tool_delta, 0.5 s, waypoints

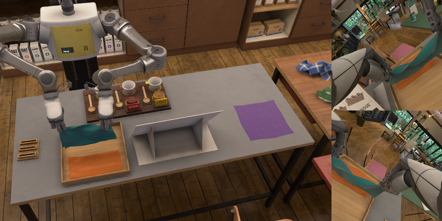R -430 1180 948, 2 100 -9, 27 -9 -96, 0, tips 17 41 135, 27 52 135, 7 52 135, -11 47 60. L -243 1211 993, 2 100 -9, -14 9 99, 0, tips 17 -44 135, 27 -60 136, 7 -59 136, -11 -47 60. Base. Camera 2231, 3 74 67, 100 -3 0

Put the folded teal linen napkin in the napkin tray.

R515586579487501500500t502518493i497493497m499494497r500499500 L474416582513500500500t502480492i498510496m499509496r500500500 B500500500
